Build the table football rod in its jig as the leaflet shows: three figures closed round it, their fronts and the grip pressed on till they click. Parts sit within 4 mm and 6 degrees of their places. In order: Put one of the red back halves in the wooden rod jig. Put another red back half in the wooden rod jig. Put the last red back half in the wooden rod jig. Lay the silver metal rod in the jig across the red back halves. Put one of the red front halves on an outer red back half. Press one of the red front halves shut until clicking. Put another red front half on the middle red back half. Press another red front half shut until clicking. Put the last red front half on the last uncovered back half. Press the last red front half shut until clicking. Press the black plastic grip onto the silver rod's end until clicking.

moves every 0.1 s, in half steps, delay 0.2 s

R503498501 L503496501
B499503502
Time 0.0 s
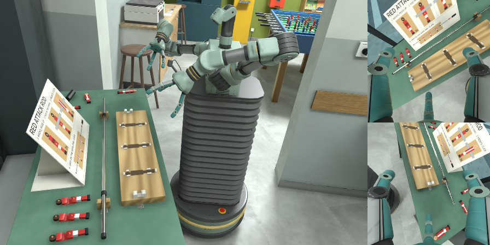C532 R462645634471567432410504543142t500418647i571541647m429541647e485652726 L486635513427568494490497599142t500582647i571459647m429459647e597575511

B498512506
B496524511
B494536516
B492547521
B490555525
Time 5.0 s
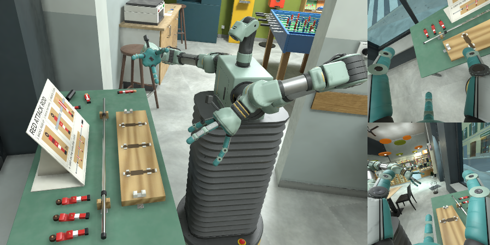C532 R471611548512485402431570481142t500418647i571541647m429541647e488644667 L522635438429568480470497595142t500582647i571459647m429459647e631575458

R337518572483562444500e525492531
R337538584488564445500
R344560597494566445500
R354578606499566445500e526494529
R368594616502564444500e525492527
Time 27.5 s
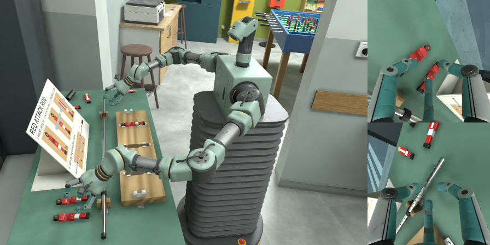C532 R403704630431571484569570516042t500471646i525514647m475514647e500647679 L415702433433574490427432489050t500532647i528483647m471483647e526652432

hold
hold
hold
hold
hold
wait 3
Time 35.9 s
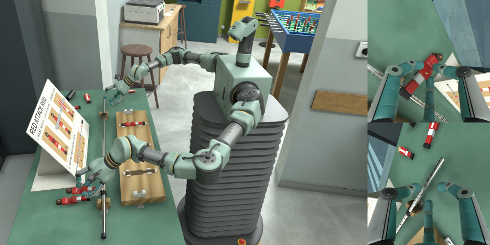C532 R403704630431571484569570516042t500471646i525514647m475514647e500647679 L423693444433573489428432489026t500518643i520491644m479491645e530650428

L562484633501496497500
L561486633
L559490634
L557492637500498500500
L556496637
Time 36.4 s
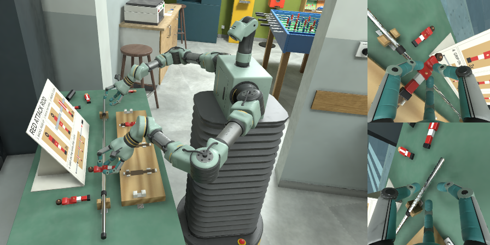C532 R403704630431571484569570516042t500471646i525514647m475514647e500647679 L436689471434574488427433487026t500518643i520491644m479491645e528649430

L556502637499496498500
L551506637
L549508637
L547514636502496499500
L544522635
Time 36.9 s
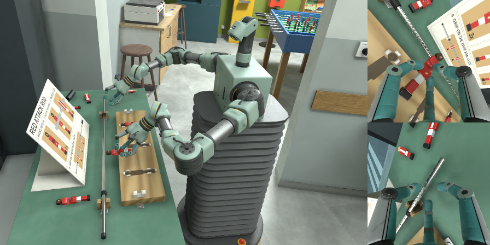C532 R403704630431571484569570516042t500471646i525514647m475514647e500647679 L447690498434574487427433486026t500518643i520491644m479491645e515651440

L540532630
L534540620499498498500
L528538596499498498500
L521532569
L513520540
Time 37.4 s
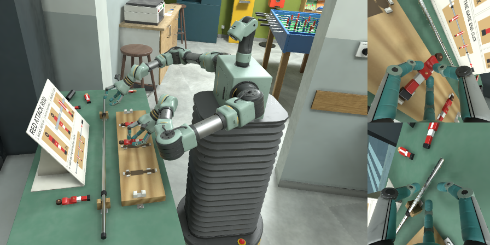C532 R403704631431571484569570516042t500471646i525514647m475514647e500647679 L454696525435574486427433485026t500518643i520491644m479491645e500654461

hold
hold
hold
hold
hold
hold
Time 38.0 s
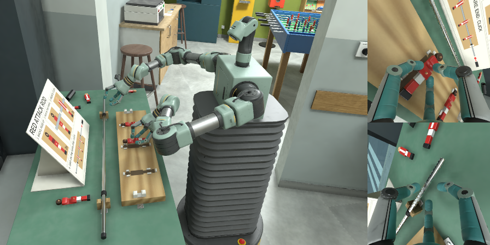C532 R403704631431571484569570516042t500471646i525514647m475514647e500647679 L456700532435575485427434485026t500518643i520491644m479491645e496656470

L504496499
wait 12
L503508497
L502518495501498502500
L504526494
L502526495
L503522497
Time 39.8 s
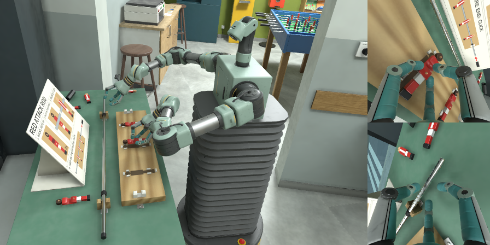C532 R403704631431571484569570516042t500471646i525514647m475514647e500647679 L456701532435575485427434484026t500518643i520491644m479491645e496657470

L504518499
L502510499
hold
hold
L504498499
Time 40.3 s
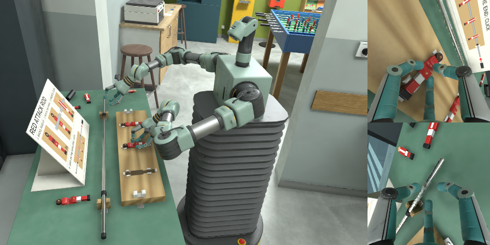C532 R403704631431571484569570516042t500471646i525514647m475514647e500647679 L456706531435574485427433484026t500518643i520491644m479491645e498661470

hold
hold
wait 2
L503498497
hold
hold
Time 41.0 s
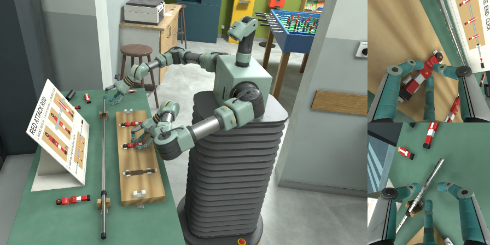C532 R403704631431571484569570516042t500471646i525514647m475514647e500647679 L456706531435574485427433484026t500518643i521492644m479491645e498661470

L503498497
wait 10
Lt500502500i494500498m506500498
L501496497t500507502i500497500m501497500
L501494497t500512503i506493502m495494502
Lt500512503i507493502m494493502
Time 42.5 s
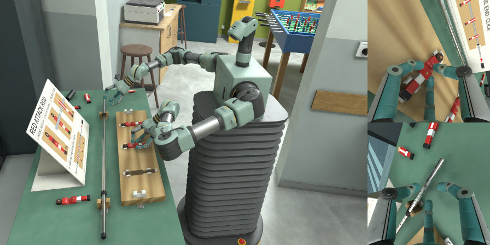C532 R403704631431571484569570516042t500471646i525514647m475514647e500647679 L456706531435574485427433484027t500519643i520492644m478492645e498661469

L504496499i508493502m494492502
Li508493502m494492502
Li507493502
L504500500i506493502m494492502
Li506493502
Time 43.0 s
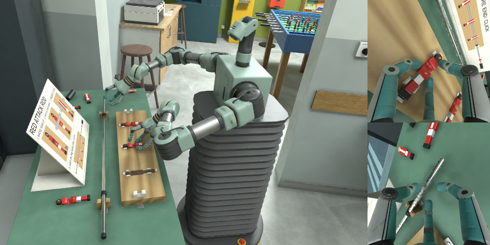C532 R403704631431571484569570516042t500471646i525514647m475514647e500647679 L456705531435574485428433484044t500532647i526487646m474487646e498661469

Li506493502m494492502
L504494499t500501500i506492502m493492502
L503478497m493491502
L496458482i506493502
L482438462i504495501
L467430435i498503500m502502500
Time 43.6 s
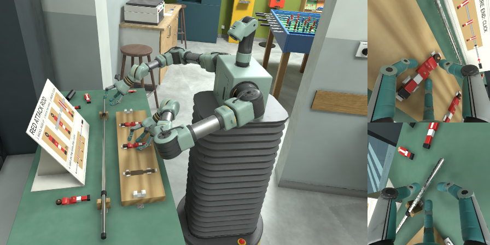C532 R403704631431571484569570516042t500471646i525514647m475514647e500647679 L456704530435574485427433484054t500532647i531480647m469480647e497660469

L454436411501498502500i496505499m504505499e531466424
L445452393i495505499m504506499e546484417
L438466385i497503499m503504499
L436476381
L436482379501498502500
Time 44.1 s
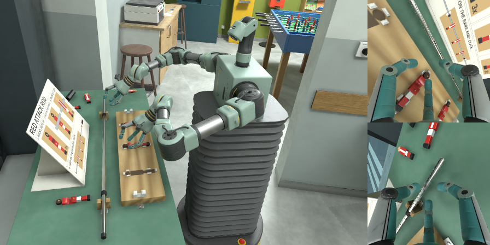C532 R403704631431571484569570516042t500471646i525514647m475514647e500647679 L448692516435574485428433483051t500533647i529483647m471482647e501652458

L436486379
L436490379499498503500
L436496379
L436500379499498503500
L436506379
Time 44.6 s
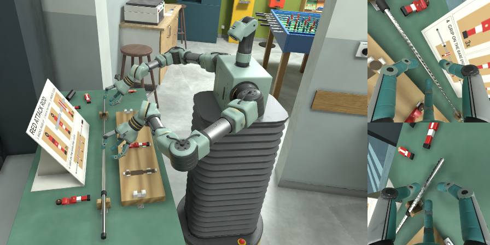C532 R403704631431571484569570516042t500471646i525514647m475514647e500647679 L434690492435574484428433482050t500533647i529483647m472483647e511651444

L438512380
L439524382501498502500
L440536386
L443550393499498503500
L449560404
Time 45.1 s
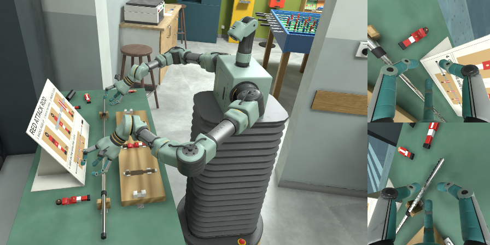C532 R403704630431571484569570516042t500471646i525514647m475514647e500647679 L420693468435574483428433481050t500533647i529483647m472483647e517651438

L460560421
L472550442
L482536464
L493518481
hold
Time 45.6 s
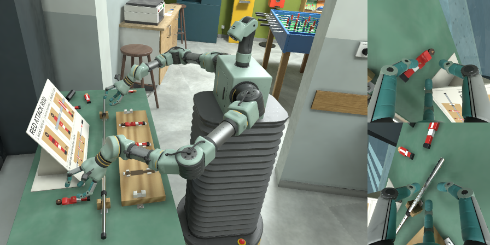C532 R403704630432571484569570516042t500471646i525514647m475514647e500647679 L411704451435574482429432481050t500533647i529483647m472483647e517655439

hold
hold
L503498501500498500500
hold
hold
hold
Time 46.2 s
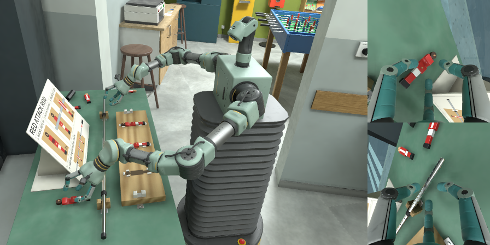C532 R403704630431571484569570516042t500471646i525514647m475514647e500647679 L410706449434573482429432481050t500533647i529483647m472483647e517656440

hold
hold
hold
L501496502
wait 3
L497502497
L490510495
L485520493
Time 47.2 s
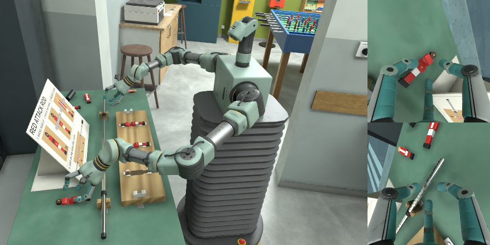C532 R403704630431571484569570516042t500471646i525514647m475514647e500647679 L410706449434573482429432481050t500533647i529483647m472483647e516656441

L485526495
L492528495
L497524499
hold
L502506499
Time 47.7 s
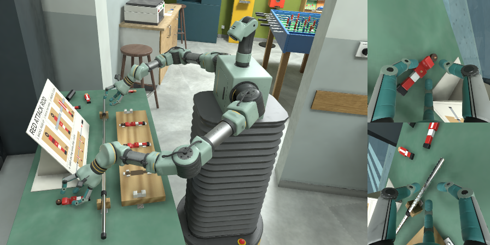C532 R403704630431571484569570516042t500471646i525514647m475514647e500647679 L407710448435573482429432481050t500533647i529483647m472483647e514658443

hold
hold
hold
L502502499t500491500i493504500m508504500
Lt500498499i498501499m502501499
L502504499t500494498i493503498m507503498
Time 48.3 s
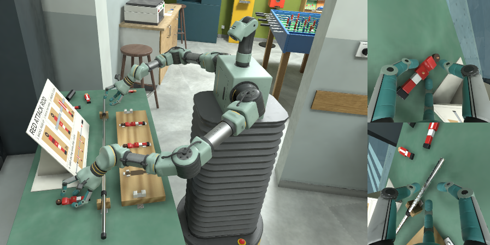C532 R403704631431571484569570516042t500471646i525514647m475514647e500647679 L407712448434573482429432481049t500533647i528484647m472484647e514659444

Lt500492497i489506496m511506496
Lt500490497i488506496m512506496
L503498501m509505497
Lt500497499
hold
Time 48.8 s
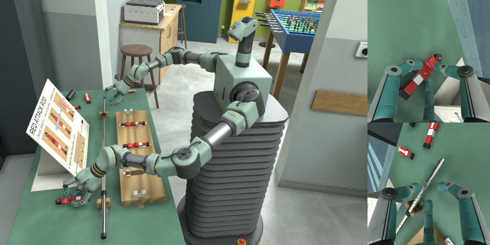C532 R403704630431571484569570516042t500471646i525514647m475514647e500647679 L406713448435573482429432481028t500520644i521490645m479491645e514659444

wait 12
L504492499
L504486499
L504470500
L507454502
L514436503
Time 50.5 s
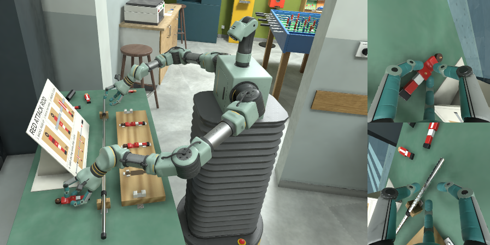C532 R403704630431571484569570516042t500471646i525514647m475514647e500647679 L407713448434573482429432481027t500519643i521491645m479491645e514659444

L520428503
L523436504
L520448503
L514470503
hold
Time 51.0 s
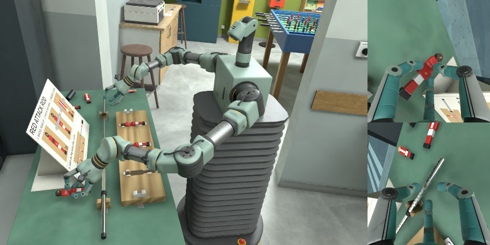C532 R403704630431571484569570516042t500471646i525514647m475514647e500647679 L409702449434573482429432481027t500519643i521491645m479491645e516654440

L504492500
hold
hold
hold
hold
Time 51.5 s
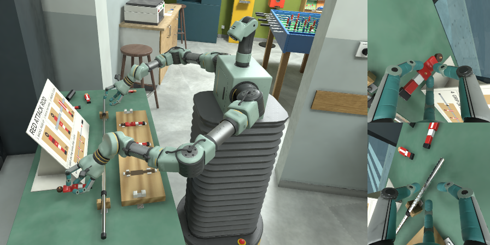C532 R403704630431571484569570516042t500471646i525514647m475514647e500647679 L410698449434573482429432481027t500519643i521491645m479491645e517652439

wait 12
L514490508
L530480519500502500500
L553468534
L575460547
L593460559
L604466566501502497500
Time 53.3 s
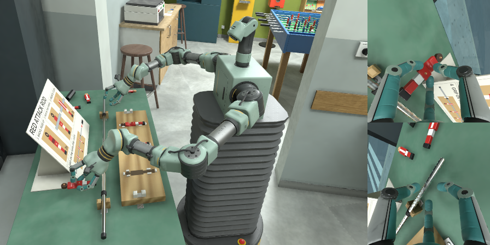C532 R403704630431571484569570516042t500471646i525514647m475514647e500647679 L415695452434573482429432481027t500519643i521491645m479491645e519652437

L612474571
L615484572
L615494572501502497500
L615502572
L615514572500502496500
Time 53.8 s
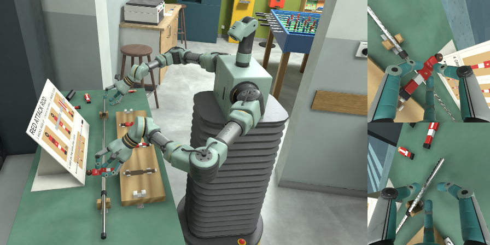C532 R403704630431571484569570516042t500471646i525514647m475514647e500647679 L436690466434574483429432482027t500519643i521491645m479491645e527649430

L612524571
L606536567
L595544560499502498500
L575542547
L553534534
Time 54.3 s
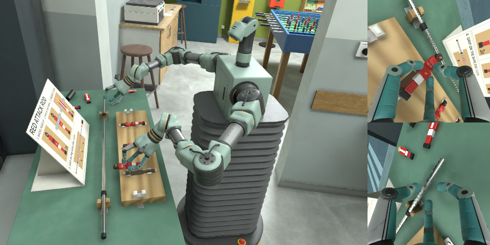C532 R403704630431571484569570516042t500471646i525514647m475514647e500647679 L458694480435575484427433483027t500519643i521491645m479491645e531651428

L531520520
hold
hold
L504498500
hold
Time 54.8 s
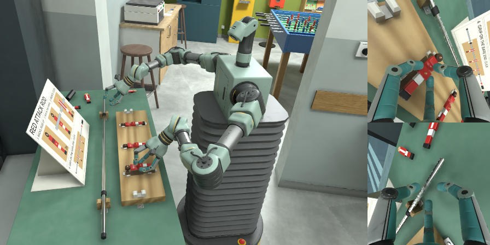C532 R403704630431571484569570516042t500471646i525514647m475514647e500647679 L467700485436575484427434483027t500519643i521491645m479491645e531656430

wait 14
L501508497502502499500
L501518497
L500526496
L501528497
L501524497
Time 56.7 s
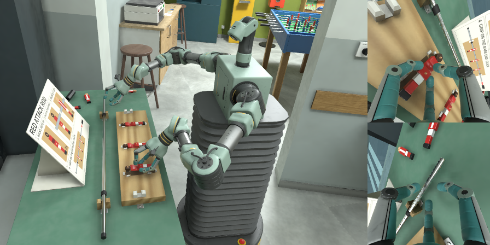C532 R403704631431571484569570516042t500471646i525514647m475514647e500647679 L467701485436575485427434483027t500519643i521491645m479491645e532656429

L502518499
hold
hold
L502500499
hold
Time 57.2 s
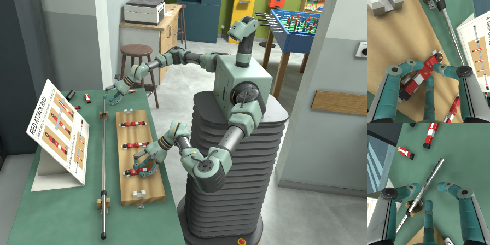C532 R403704630431571484569570516042t500471646i525514647m475514647e500647679 L466706485436575485427434483027t500519643i521491645m479491645e533659430

hold
hold
hold
hold
hold
hold
Li492501498
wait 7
L502496499t500502501i495500498m506500498
Lt500508503i501496501m500496501
L502494499t500512503i506493502m494493502
Lt500511503i507493502m493493502
Lt500507501i507493502m493493502
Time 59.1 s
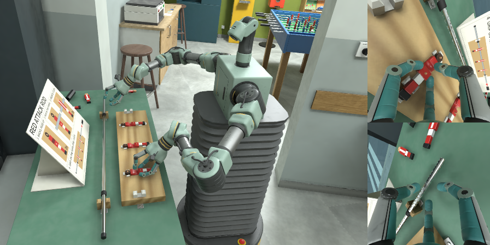C532 R403704630431571484569570516042t500471646i525514647m475514647e500647679 L466706485436575485427434483031t500523645i521490645m478491645e533659430

Li507493501m494493501
Li506493501m494493501
Li506493501m494493501
Lm495493502
L504494499t500498500i500498501m500498501
L503478497t500495498i495502499m505502499
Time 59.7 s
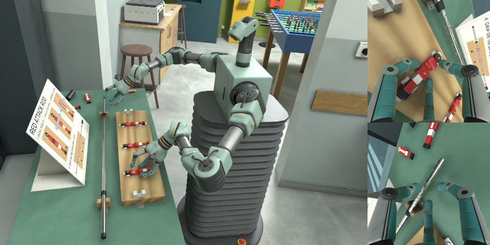C532 R403704631431571484569570516042t500471646i525514647m475514647e500647679 L466705485435575485427434483046t500532647i527485646m473486646e533659429

L499456481t500492497i490505497m510505497
L492432456t500492497i489506496m511506496
L485426426499500503500t500494499i492505498
L478434401t500504502i504498502m497498502
L473450382500500504500t500506503i508496504m492495504
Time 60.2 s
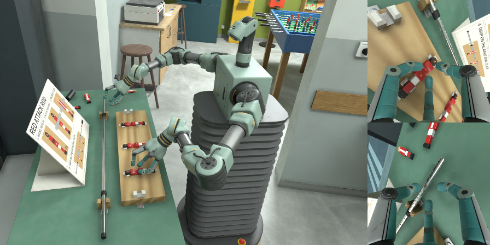C532 R403704630432571484569570516042t500471646i525514647m475514647e500647679 L465698481436575485427434483028t500524644i518489643m482490643e534655428

L471464370500500504500
L470480364500500506500
L470492364
L470506364498500507500
L470520368
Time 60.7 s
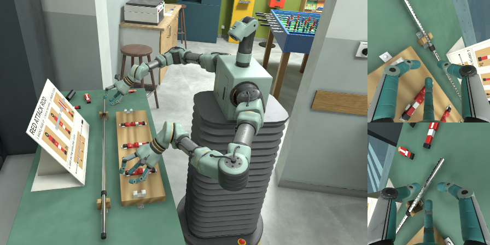C532 R403704630431571484569570516042t500471646i525514647m475514647e500647679 L459690457434574485428432483042t500529646i525486647m475485647e549646419

L473538376498500505500
L478556389
L481560409500500504500
L487552432
L492534456
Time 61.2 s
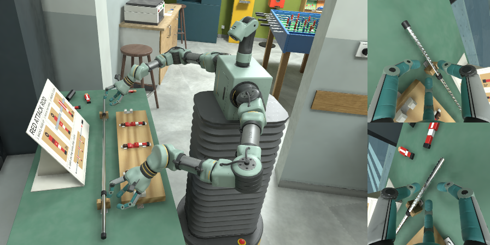C532 R403704630431571484569570516042t500471646i525514647m475514647e500647679 L453697432432572484430430484042t500529647i525486647m475485647e559644416

L498516477
L501506491498498501500
hold
hold
hold
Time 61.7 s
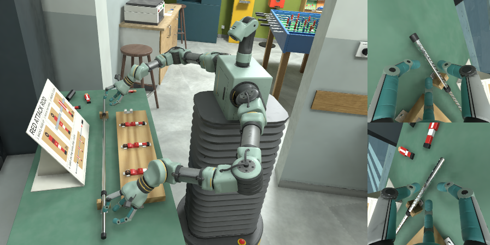C532 R403704630431571484569570516042t500471646i525514647m475514647e500647679 L452703424431571484431430484042t500529647i525486647m475485647e559646416

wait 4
L501496504
hold
hold
hold
R495506498 L495506498
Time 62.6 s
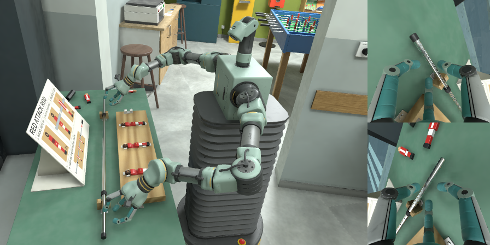C532 R403704630431571484569570516042t500471646i525514647m475514647e500647679 L451703424431571483431429484042t500529647i525486647m475485647e559647417

R486516497 L487516494
R477524496 L479526491
R473528495 L475530490
R474526495 L475528490
R478522493 L478522493
R488512496501500502500 L486514497
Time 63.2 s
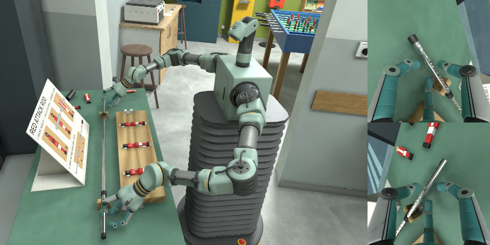C532 R399708630432571484569570516042t500471646i525514647m475514647e498648677 L448708423431571483431429484042t500529647i525486647m475485647e556649418

hold
hold
hold
hold
R500500500t500508500i492496500m507496500 L503498501t500492500i492504500m507504500
Rt500512500i489494500m510494500 L503500501t500488500i489506500m510506500
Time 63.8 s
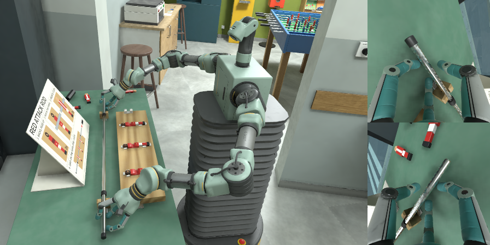C532 R397710629431571484569571517042t500471646i525514647m475514647e496650674 L445710422431571483431429484042t500529647i525486647m475485647e553651419

R501502502t500512500i489494500m511494500 L503502501t500488500i489506500m511506500
Rt500502500i496498499m503498499 Lt500498499i497502499m503502499
R503500501t500506497i490495495m509495495 Lt500494497i491505496m509505496
Rt500512494i484491491m515491491 Lt500488494i485509491m514509491
Rt500516492i481489488m519489489 Lt500483493i481511489m518511489
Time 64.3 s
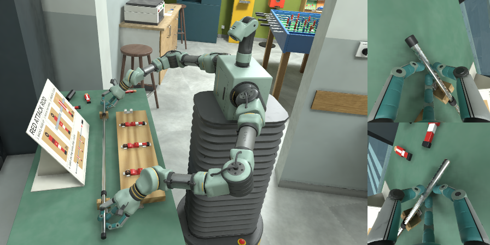C532 R396711629431571484569571517021t500481647i515509647m484509646e496651674 L445711422431571483431429484021t500520647i516491647m484491646e553651419

Ri487490491m514490492 Lt500484493i486509491
Rt500516493i489490492m511491493 Lm510508493
Lt500484492
Li490509493
Rt500516492
R504496500
hold
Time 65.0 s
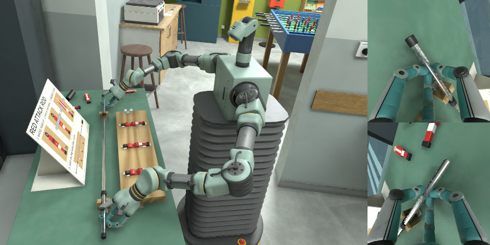C532 R396711629431571484569571517008t500482646i506507643m494507643e496651674 L445711422431571483431429484008t500518646i506493642m493493642e553651419

hold
R505488502 L503488501
R505476502 L503476501
R505452502 L503452501
R510430503 L508430504
R529424504 L530424506
R552432508 L552432508
R578456509 L577454512
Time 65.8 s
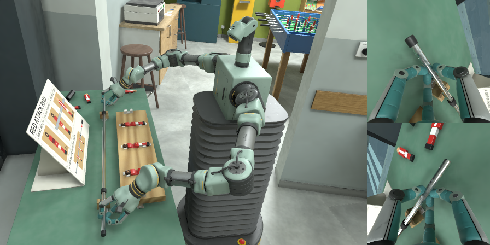C532 R397706629431571484569571517008t500483646i506507643m494507643e496648675 L445706422432571483431430484008t500517646i506493643m494493642e554649418

R595474514 L595474514
R604492515 L604492515
R606500516 L606500516
R600510516 L600510516
R591518515 L592516517
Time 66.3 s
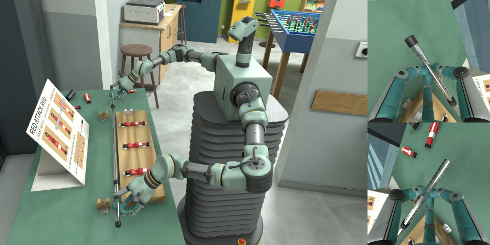C532 R411698631431571484569571517008t500483646i506507643m494507643e506644685 L460698424431571483431429484008t500517646i506493643m494493642e567642415

R571522514 L574520515
R553520510 L555520511
R533514507 L533514507
L517506504
hold
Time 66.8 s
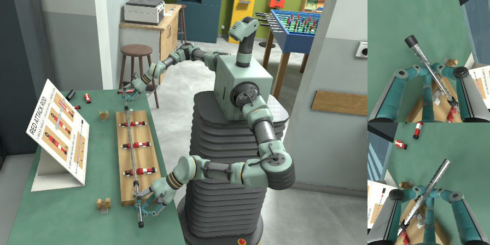C532 R428701634431571484569571517008t500483646i506507643m494507643e517643692 L477701427431571483431429484008t500517646i506493643m494493642e580637414

hold
hold
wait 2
R502506499 L502506499
R502514499 L502516499
R502522499 L502526499
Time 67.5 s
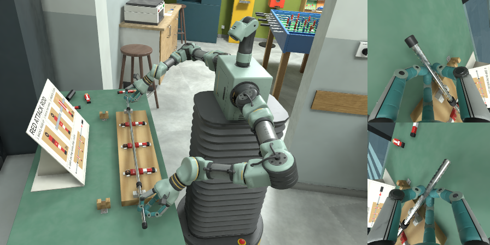C532 R430703634431571484569571517008t500483646i506507643m494507643e518643693 L479702427431571483431429484008t500517646i506493643m494493642e581636414

R502522499 L502526499
R503520501 L503522501
R503518501 L503518501
R503510501 L503510501
hold
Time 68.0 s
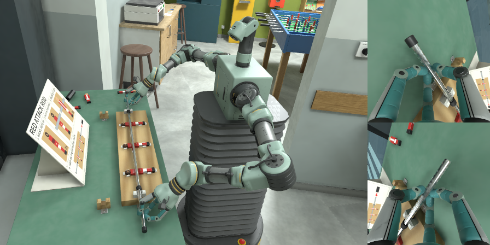C532 R430707634431571484569571517008t500483646i506507643m494507643e518645692 L478708427431571483431429484008t500517646i506493643m494493642e580638414

hold
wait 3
R504496500t500513493i493492494m507492494 L507498502t500487493i493507494m507507495
R509492501t500502497i504499499m496499499 L514490503t500498498i505501500m496501501
R517484504t500489500i517506503m483506503 L533470507t500510500i518493503m483493504
R526472505t500485501i522509504m479509504 L552446508500496500500t500514500i522491504m479491504
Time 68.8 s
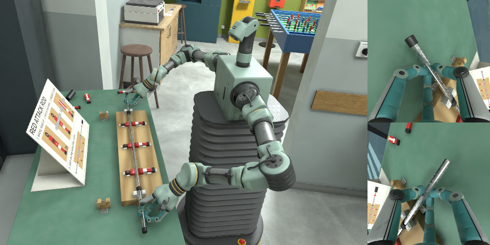C532 R430708634431571484569571517008t500483646i506507643m494507643e517646692 L479708427431571483431429484008t500517646i506493642m494493642e580638414

R540452509t500485501i523510504m478510504 L575420500501488502500t500515501i520490504m480490504
R547440510t500492501i512506502m488506502 L586406489501478502500t500508501i510494502m489495502
R540430511t500498500i504502501m496502501 L588400478499470503500i504498501m496498501e587446515
R533428507 L584404473499466503500e580448519
R521438505 L570420476499470503500t500499500e565462519
